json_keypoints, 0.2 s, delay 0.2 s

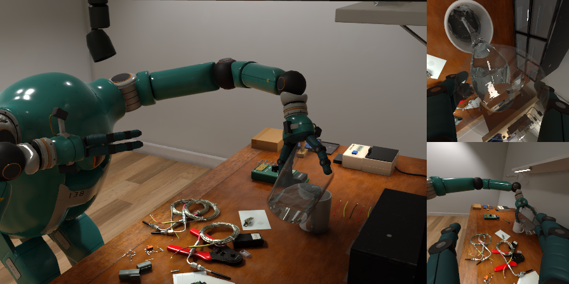R 403 -157 1055, 27 96 -7, 94 -25 22, 126, tips 0 -75 146, 12 74 147, -12 74 147. L 724 137 922, 36 -46 -81, 82 -26 51, 113, tips 0 73 145, 12 -58 148, -12 -57 148. Camera 1076 -882 1402, -48 81 -35, 86 51 -1
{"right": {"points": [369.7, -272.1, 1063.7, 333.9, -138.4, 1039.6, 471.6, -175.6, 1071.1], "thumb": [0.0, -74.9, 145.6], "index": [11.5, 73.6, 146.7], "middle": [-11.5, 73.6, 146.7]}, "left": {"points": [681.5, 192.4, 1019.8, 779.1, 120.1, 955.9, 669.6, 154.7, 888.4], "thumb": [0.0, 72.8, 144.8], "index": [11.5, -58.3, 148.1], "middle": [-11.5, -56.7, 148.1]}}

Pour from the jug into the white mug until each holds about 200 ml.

{"right": {"points": [369.5, -272.0, 1063.8, 333.6, -138.3, 1039.6, 471.3, -175.4, 1071.2]}, "left": {"points": [681.1, 194.0, 1020.5, 772.4, 122.9, 953.7, 675.6, 152.8, 893.5], "thumb": [0.0, 53.6, 150.3], "index": [11.5, -32.8, 149.8], "middle": [-11.5, -27.8, 147.4]}}
